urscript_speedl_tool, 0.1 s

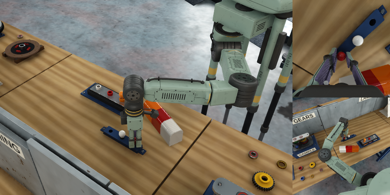R -35 859 746, 0 100 -1, -12 1 99, 26. Base. Camera 1744, 1 66 75, 100 -1 0

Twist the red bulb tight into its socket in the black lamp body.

speedl(in_tool([0.000, -0.001, 0.003, 0.00, 0.00, 0.00]), a=5)
rq_move(209)
set_base([0.000, 0.000, 0.00])
